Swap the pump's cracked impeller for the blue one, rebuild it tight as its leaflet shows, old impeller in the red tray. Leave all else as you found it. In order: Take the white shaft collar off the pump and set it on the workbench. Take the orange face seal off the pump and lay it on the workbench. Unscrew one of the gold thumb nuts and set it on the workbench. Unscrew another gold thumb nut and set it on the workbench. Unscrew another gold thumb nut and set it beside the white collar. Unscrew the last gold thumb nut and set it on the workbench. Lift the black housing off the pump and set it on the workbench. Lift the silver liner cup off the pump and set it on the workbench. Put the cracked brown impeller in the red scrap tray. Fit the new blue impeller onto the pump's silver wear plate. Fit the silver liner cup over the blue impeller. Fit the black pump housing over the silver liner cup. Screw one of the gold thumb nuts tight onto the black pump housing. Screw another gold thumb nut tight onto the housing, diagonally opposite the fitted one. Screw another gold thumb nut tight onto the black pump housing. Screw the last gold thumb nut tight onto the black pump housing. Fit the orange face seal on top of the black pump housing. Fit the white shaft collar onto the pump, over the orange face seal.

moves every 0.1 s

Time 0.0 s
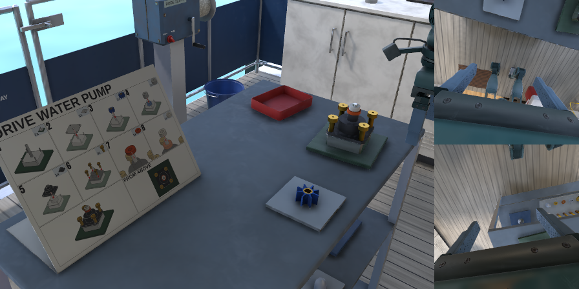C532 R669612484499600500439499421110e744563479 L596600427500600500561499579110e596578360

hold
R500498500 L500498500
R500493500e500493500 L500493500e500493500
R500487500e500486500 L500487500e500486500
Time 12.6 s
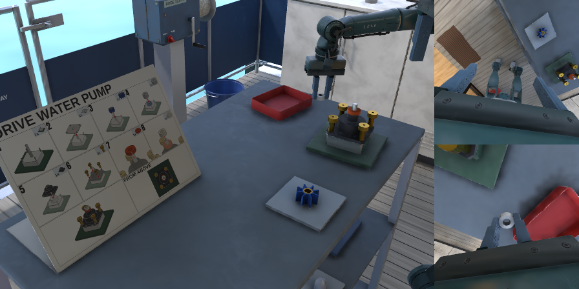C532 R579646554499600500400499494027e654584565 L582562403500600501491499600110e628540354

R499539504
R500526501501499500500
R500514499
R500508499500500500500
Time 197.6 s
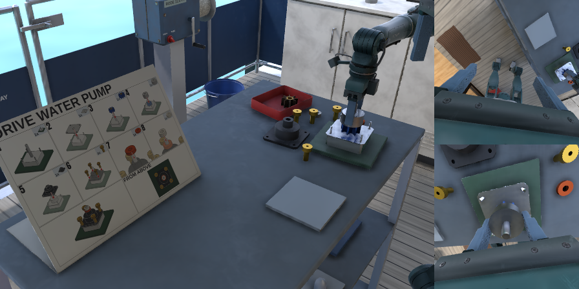C532 R593638510498600499554502584058e648586562 L582562403500600501491499600110e627540354

hold
hold
hold
hold
hold
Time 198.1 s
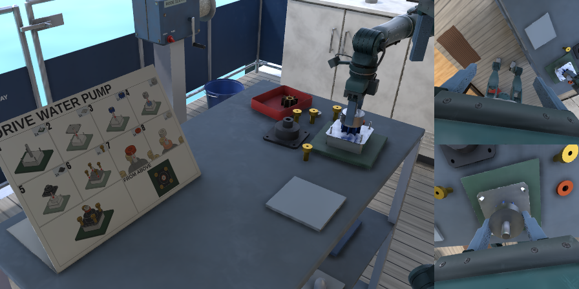C532 R593639510498600499553501584058e648586562 L582562403500600500491500600110e627540354

R500501500501500500500
R500503500
R500505500
R500505500
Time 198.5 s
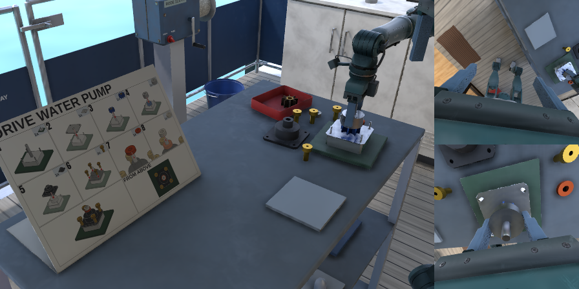C532 R593640510498600500554501584058e648587562 L582562403500600500491500600110e627540354

R500505500
R500504500
R500504500
R500505500
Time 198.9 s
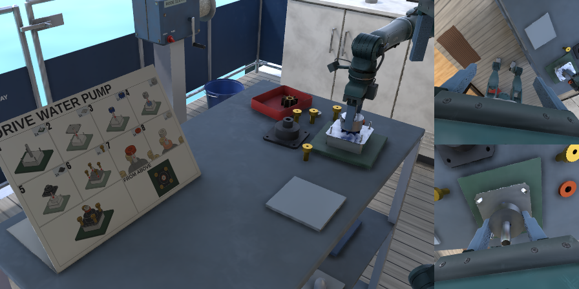C532 R593642510498600500554501584058e648587562 L582562403500600500491500600110e627540354

R500505500
R500505500
R500505500
R500505500
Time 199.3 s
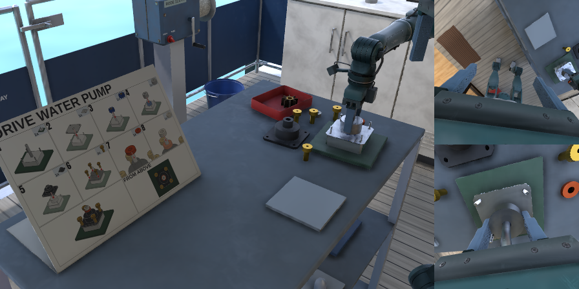C532 R593644510498600500554501584058e648588562 L582562403500600500491500600110e627540354

R500505501
R500505501
R500506501
R500508501
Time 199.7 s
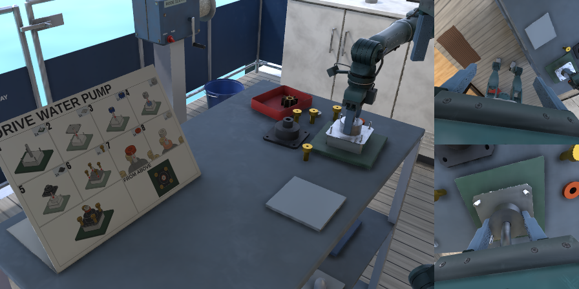C532 R592645510498600500553501585058e648588562 L583561403500600501491499600110e627540354

R499500500500500500500
R500500501
hold
hold
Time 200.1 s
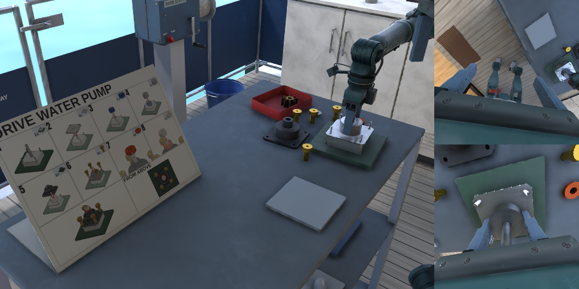C532 R592645510498600500553502585058e648588562 L582562403500600501491499600110e627540354

hold
hold
R500501500500500499516
hold
hold
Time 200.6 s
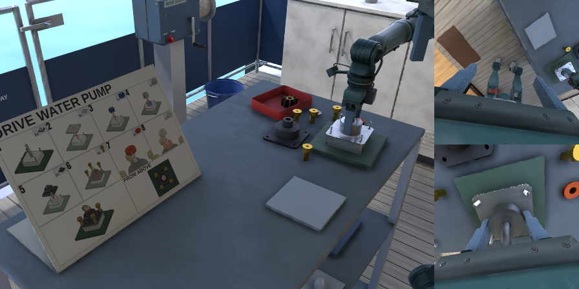C532 R592645510499600500553501585067e648588562 L582562403500600501491499600110e627540354

R500500500
hold
R501491500
R500478500
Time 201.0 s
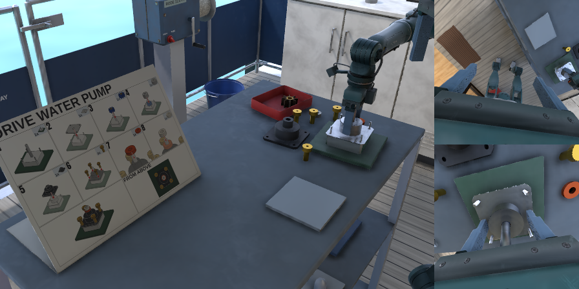C532 R593644510499600500553501585074e648588562 L582562403500600500491500600110e627540354

R500470500
R500468500501501500513
R500469500
R499469500500500500500
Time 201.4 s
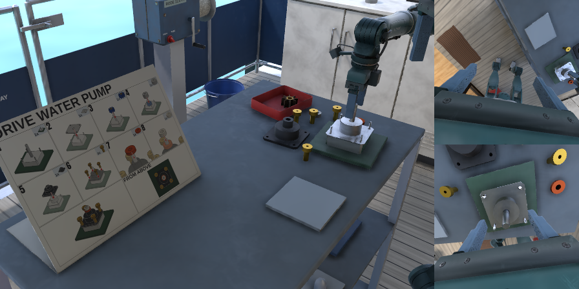C532 R593631510498600501554500584085e647585562 L582562403500600500491500600110e627540354

R486474503
R468482508
R452492513
R441499516
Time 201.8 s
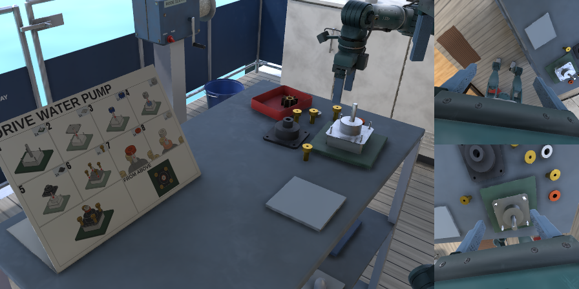C532 R580622513499600500554501584087e640585558 L582562403500600500491500600110e627540354

R438509517
R439517517500500500500e467502472
R450527515e472504474
R465537511e481508480
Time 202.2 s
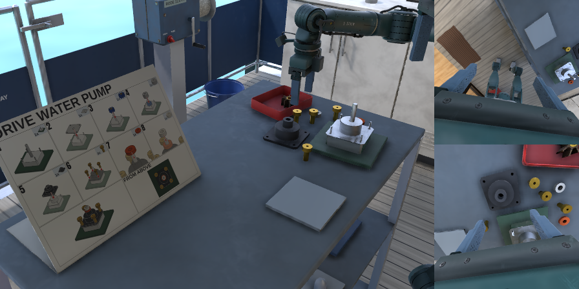C532 R556629520500600499554501584087e625586546 L582562403500600500491500600110e627540354

R481537506
R492528503
R498517501
hold
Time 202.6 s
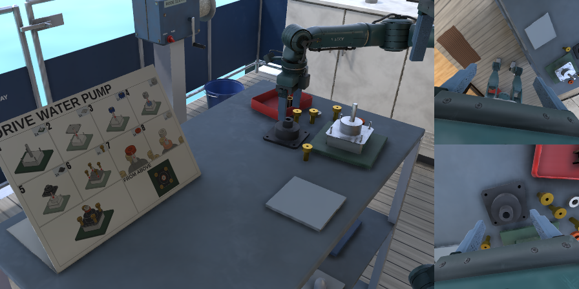C532 R551641522500600499554501584087e623590543 L582562403500600500491500600110e627540353

hold
hold
R500512500
R500525500501500500500
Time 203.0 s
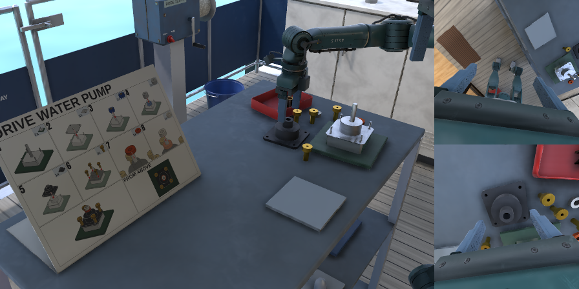C532 R551643521499600499554501584087e623590543 L582562403500600501491499600110e627540353

R500530500
R500527500
R500521500
R500514500
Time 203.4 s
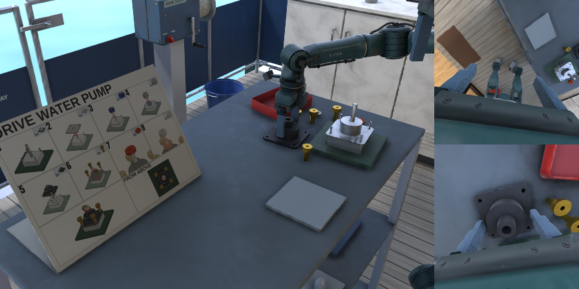C532 R550654521499600500554500584087e623595541 L582562403500600500491499600110e627540353

R500507500
hold
hold
R500500500500500500460
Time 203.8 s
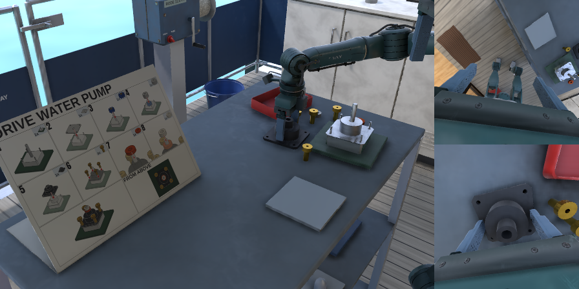C532 R550656521499600500554500584087e623596541 L582562403500600500491500600110e627540353

R500500500500500500460
R500500500500500500460
R500500500500500500460
R500500500500500500490
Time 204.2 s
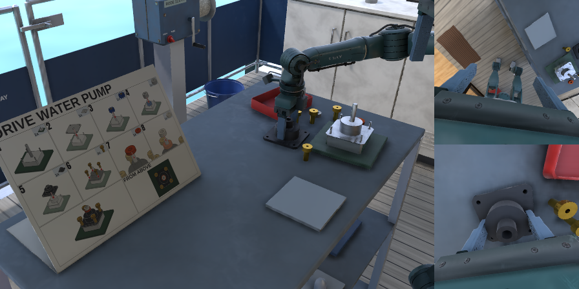C532 R550656521499600500554500584072e623596541 L582562403500600500491500600110e627540353

R500500500500500500490
R500500500500500500490
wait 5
R501483500
R502465499
R506448498
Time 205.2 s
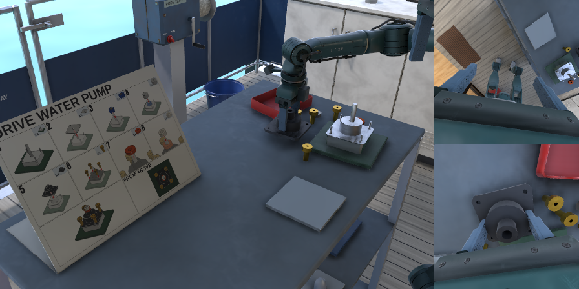C532 R551646521499600500554500584072e624593543 L582562403500600500491500600110e627540353

R514440495
R526440492
R538448489
R550461487499501499500
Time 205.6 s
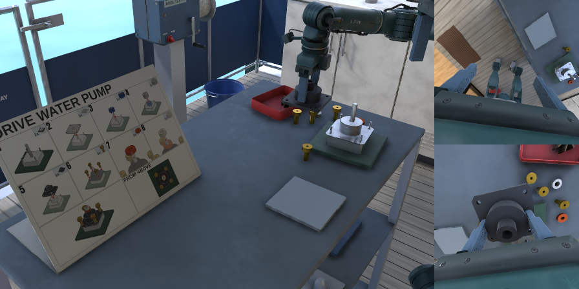C532 R564623518498600501554500584072e629585550 L582562403500600501491499600110e627540353

R558474485
R560488484
R556499484
R541512488
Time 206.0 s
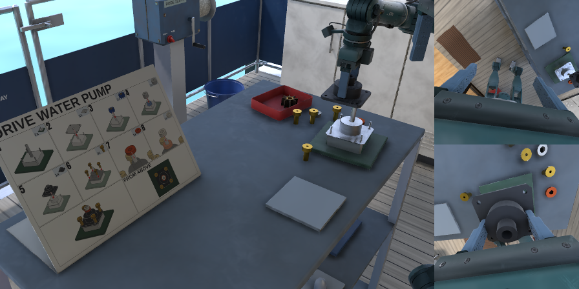C532 R588619511498600501554500584072e642583559 L582562403500600501491499600110e627540354

R525521493
R511524497
R503521499500500500500
R501512500
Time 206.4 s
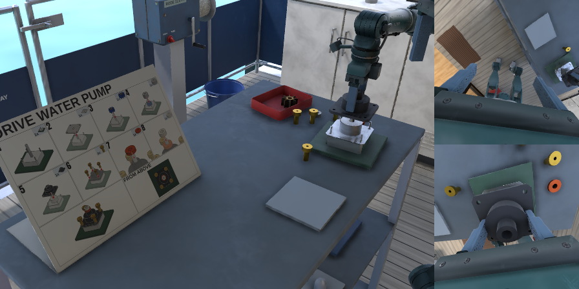C532 R592628510499600500555500584072e647585561 L582562403500600500491500600110e627540353

hold
hold
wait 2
R499501499
R499503499500500499500
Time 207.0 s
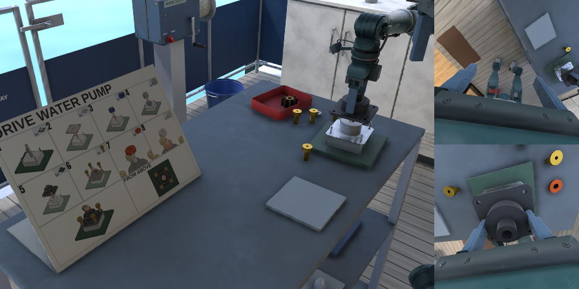C532 R592629510499600500555500584072e647585562 L582562403500600500491500600110e627540353

R500504499
R500504500
R500505500
R500505500
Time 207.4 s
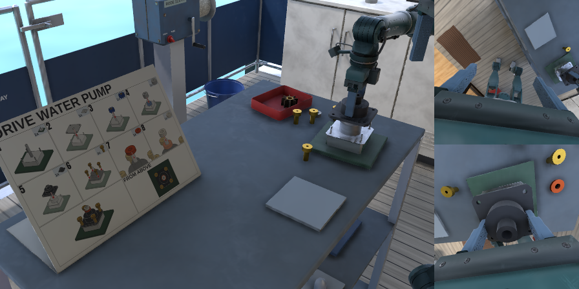C532 R592631510500600500555500584072e646586561 L582562403500600500491500600110e627540353

R500505500
R501505500
R501505500
R500504500
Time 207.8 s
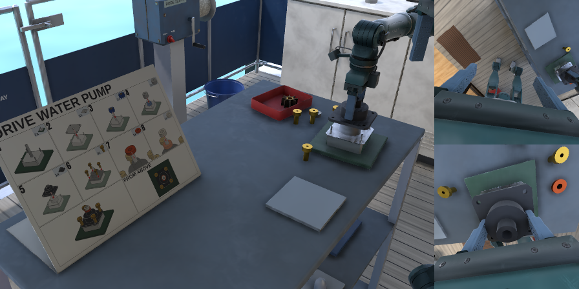C532 R592634510500600500555500584072e647586561 L582562403500600500491500600110e627540353

R500504500
R500505500
R500505500
R500505500
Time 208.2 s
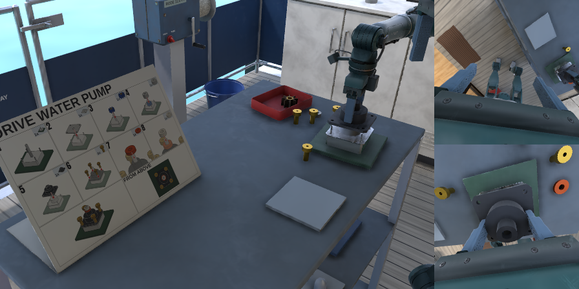C532 R592636510500600500555500584072e647587561 L582562403500600500491500600110e627540353

R500504500
R500505500
R500507500
R500500500
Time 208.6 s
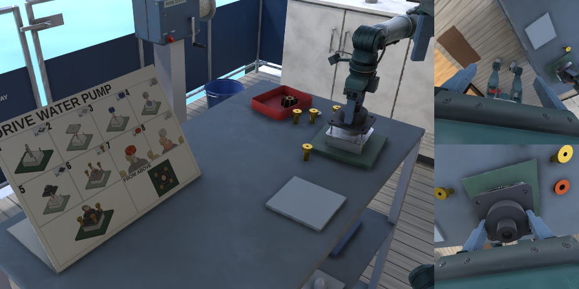C532 R592636510499600501555499584072e647587561 L583561403500600501491499600110e627540353

hold
hold
hold
hold
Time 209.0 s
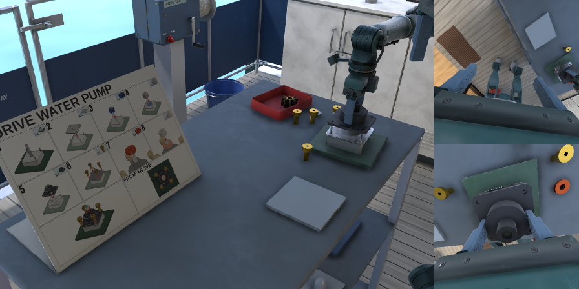C532 R592637510500600500555500584072e647587561 L582562403500600500491500600110e627540353

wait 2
R500501500
R500503500
R500505500
R500505500
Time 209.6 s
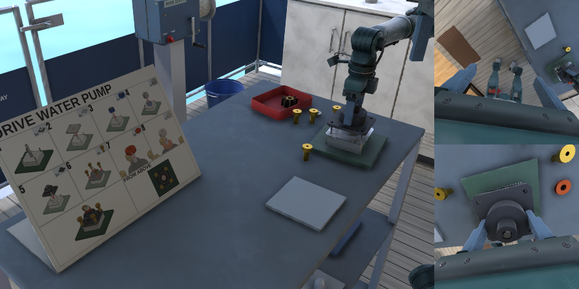C532 R592638510500600500555500584072e647587561 L582562403500600500491500600110e627540353

R500504500
R500504500
R500505500
R501505500
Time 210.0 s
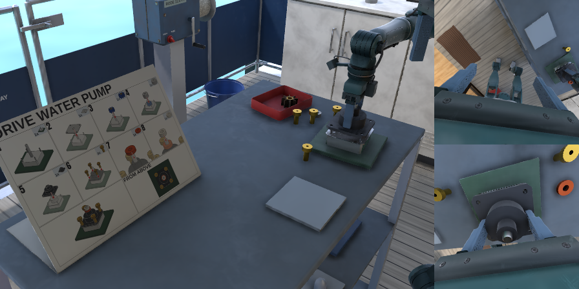C532 R592640510500600500555500584072e647588561 L582562403500600500491500600110e627540353

R500504500
R500504500
R500504500
R500505500
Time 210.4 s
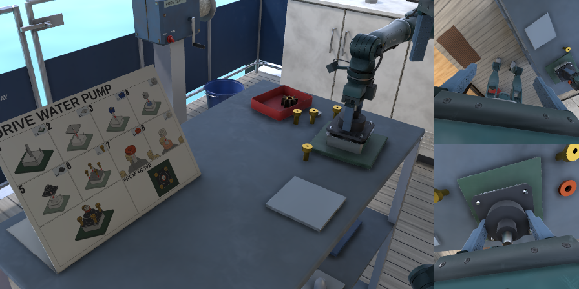C532 R592642510500600500555500584072e647588561 L582562403500600500491500600110e627540353

R500505500
R501504500
R500504500
R500504500
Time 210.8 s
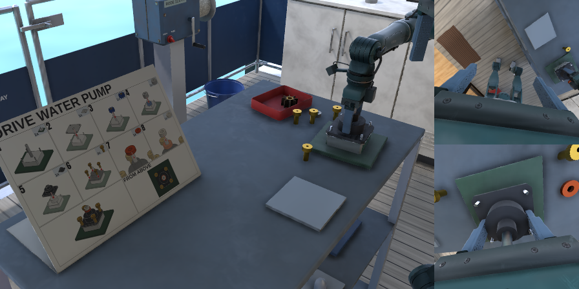C532 R592644510500600500555500584072e647589561 L582561403500600500491499600110e627540353

R500506500
R501508500
R500500500500500500500
hold
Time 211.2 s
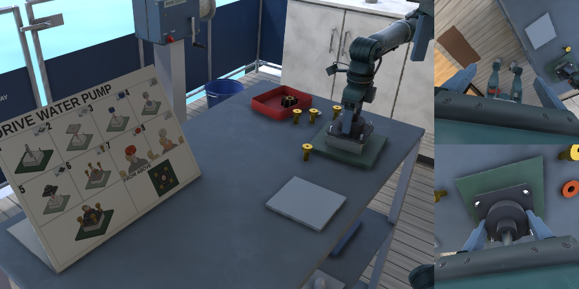C532 R592644510500600500555500584072e648589561 L582562403500600501491499600110e627540353

hold
hold
hold
hold
R500500500500500500515
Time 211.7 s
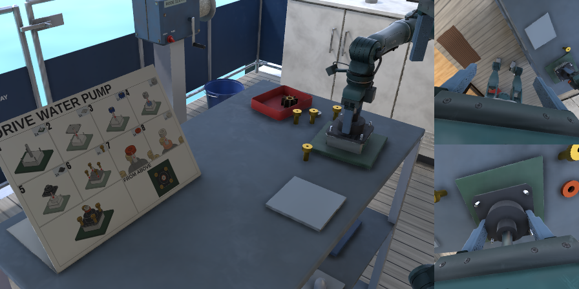C532 R592644510500600500555500584072e647589561 L582562403500600500491499600110e627540353

hold
hold
hold
hold
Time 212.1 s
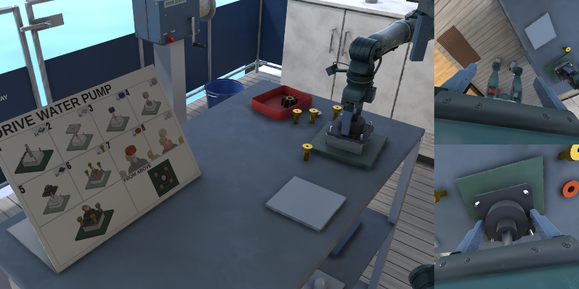C532 R592644510500600500555500584087e647589561 L582562403500600500491500600110e627540353

R501490500
R500477499
R500469500
R500468500501499500460
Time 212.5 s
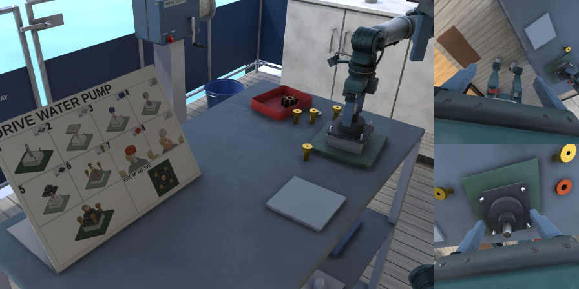C532 R592636510499600500555500584087e647587562 L582562403500600500491500600110e627540353

R498469501501496500460
R495470503500491500460
R484478516499481499464
R470487531500470499500
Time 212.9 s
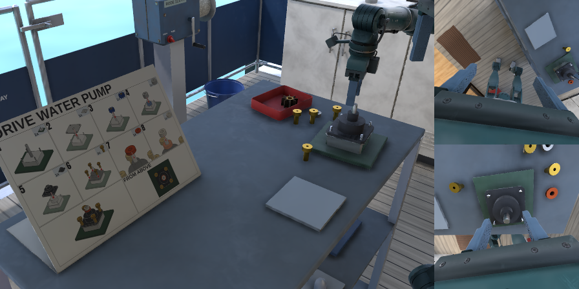C532 R589623513499600500541500591056e645585561 L582562403500600501491499600110e627540353

R459497541500465500500
R454504545500464500500
R455515545500464500500
R457526543500463501500
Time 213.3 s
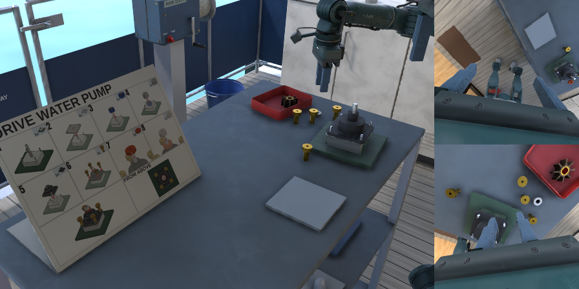C532 R571625531500600499489501599038e640585558 L582562403500600500491499600110e627540353

R467537534500463501500
R480544522501465501500
R490540511501474501500
R496529504501485501500
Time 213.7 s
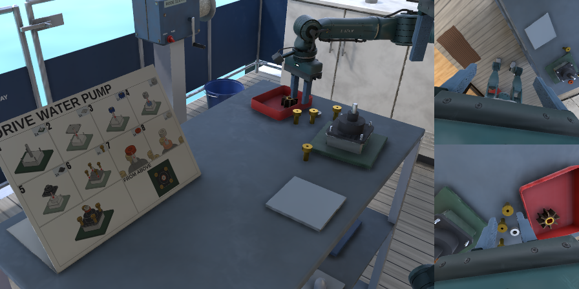C532 R561641542500600499444501583038e635590554 L582562403500600500491500600110e627540353

R499515500500493501500
R500506500
hold
hold
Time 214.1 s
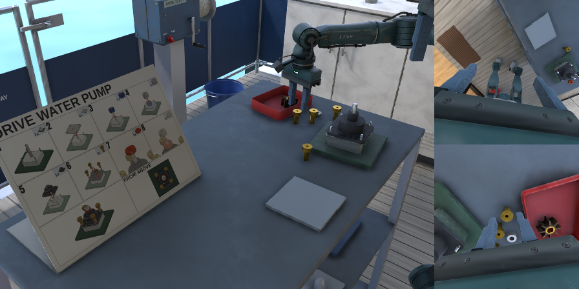C532 R560645542499600499439500579038e635591554 L582562403500600501491499600110e627540353

R500508500
R500516500501500500500
R500516500
R500510501
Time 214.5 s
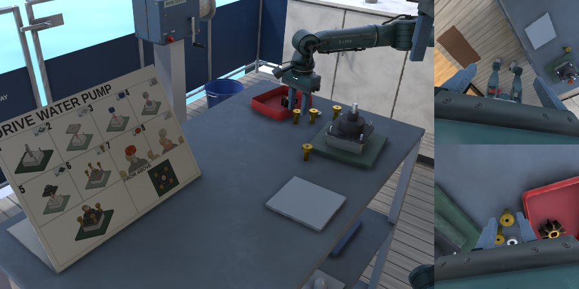C532 R560650542499600500439500579038e635593553 L582562403500600500491500600110e627540353

R500505501
hold
hold
R500500499500500500462
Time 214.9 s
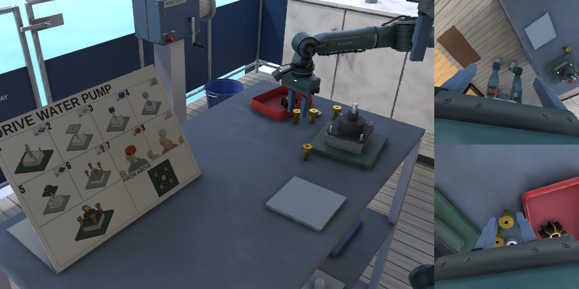C532 R560652542499600500439500579038e635593553 L582562403500600500491500600110e627540353

hold
hold
hold
hold
